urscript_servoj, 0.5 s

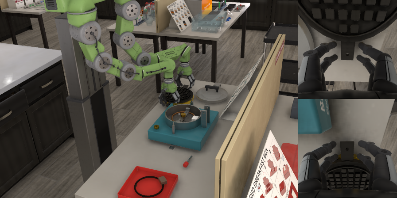R joints -65 16 26 42 149 101 34, 285 246 30, 0 0 -100, -100 -1 0, 50, tips 18 -33 147, 18 33 147, -18 33 147, -18 -32 147. L joints 55 -14 36 70 144 112 88, 288 498 29, 0 0 -100, -100 0 0, 50, tips 18 33 147, 18 -33 147, -18 -33 146, -18 33 146. Torso joints 848. Base. Camera 1077 -1464 1092, -42 77 -48, 89 44 -7
servoj([-1.1364, 0.2867, 0.4461, 0.7271, 2.6021, 1.7548, 0.5885]) # right
rq_move(153) # right
set_thumb([0.018, -0.033, 0.147]) # right
set_index([0.018, 0.033, 0.147]) # right
set_middle([-0.018, 0.033, 0.147]) # right
set_ring([-0.018, -0.032, 0.147]) # right
servoj([0.9645, -0.2433, 0.6283, 1.2176, 2.5052, 1.9513, 1.5423]) # left
rq_move(154) # left
set_thumb([0.018, 0.033, 0.147]) # left
set_index([0.018, -0.033, 0.147]) # left
set_middle([-0.018, -0.033, 0.146]) # left
set_ring([-0.018, 0.033, 0.146]) # left
set_torso([0.848])
set_base([0.000, 0.000, 0.0000])

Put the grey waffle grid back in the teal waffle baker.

servoj([-1.1403, 0.2811, 0.4493, 0.7332, 2.5945, 1.7555, 0.6019]) # right
rq_move(211) # right
set_thumb([0.018, -0.018, 0.147]) # right
set_index([0.018, 0.018, 0.147]) # right
set_middle([-0.018, 0.018, 0.147]) # right
set_ring([-0.018, -0.019, 0.147]) # right
servoj([0.9630, -0.2480, 0.6308, 1.2205, 2.5040, 1.9533, 1.5340]) # left
rq_move(210) # left
set_thumb([0.018, 0.018, 0.147]) # left
set_index([0.018, -0.018, 0.147]) # left
set_middle([-0.018, -0.018, 0.146]) # left
set_ring([-0.018, 0.018, 0.147]) # left
set_base([0.000, 0.000, 0.0001])
